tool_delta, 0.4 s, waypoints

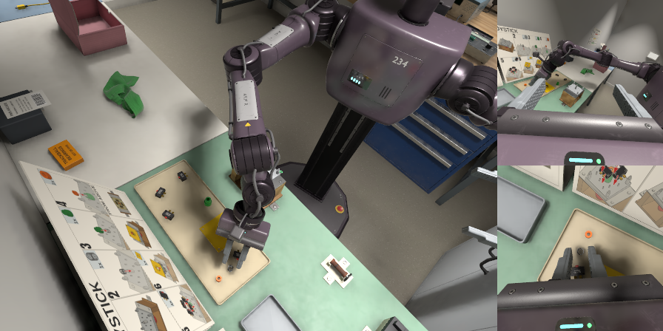R 67 702 233, -14 88 -45, -95 0 30, 25. L 484 413 267, -92 7 39, 35 -28 89, 110. Base. Camera 756, 12 80 59, 99 -15 0

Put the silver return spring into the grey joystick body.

R501498509499500500500 L500501501500500500500 B500500500
